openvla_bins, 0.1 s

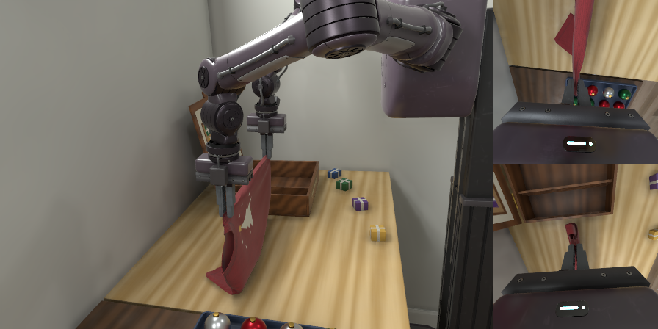R 62 -32 1207, 3 94 35, 96 6 -27, 4. L -43 99 856, 3 94 35, 96 7 -25, 7. Base. Camera 604, -8 -94 -33

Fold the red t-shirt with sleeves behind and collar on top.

135 135 129 129 127 131 13 136 135 128 129 128 132 15 128 128 128
